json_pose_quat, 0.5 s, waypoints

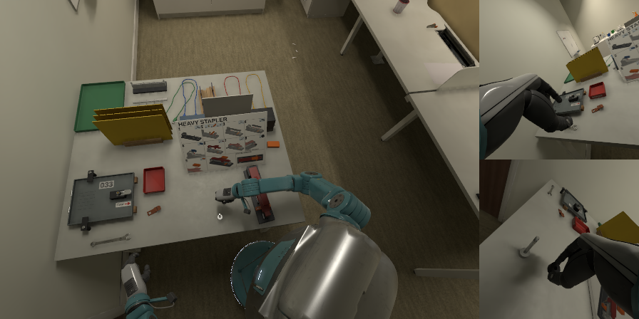R 431 -117 910, 0 0 -100, 87 49 0, 9, tips 15 30 124, 16 64 125, 6 44 69. L 491 256 1111, 36 -28 -89, -89 19 -41, 23, tips 15 -20 124, 15 -73 125, 6 -44 74. Base. Camera 251 92 1966, 21 -37 -91, -81 -59 5
{"right": {"position": [0.431, -0.117, 0.910], "rotation": [0.001, 0.505, 0.863, 0.001], "gripper": 0.009, "thumb": [0.015, 0.030, 0.124], "index": [0.016, 0.064, 0.125], "middle": [0.006, 0.044, 0.069]}, "left": {"position": [0.491, 0.256, 1.111], "rotation": [0.056, -0.595, 0.769, -0.227], "gripper": 0.023, "thumb": [0.015, -0.020, 0.124], "index": [0.015, -0.073, 0.125], "middle": [0.006, -0.044, 0.074]}, "base": [0.000, 0.000, 0.000]}

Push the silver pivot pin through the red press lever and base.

{"right": {"position": [0.444, -0.171, 0.987], "gripper": 0.000, "thumb": [0.016, 0.044, 0.120], "index": [0.017, 0.050, 0.121], "middle": [0.006, 0.044, 0.065]}, "left": {"position": [0.502, 0.284, 1.049], "rotation": [-0.084, -0.651, 0.685, -0.316], "middle": [0.006, -0.043, 0.074]}}
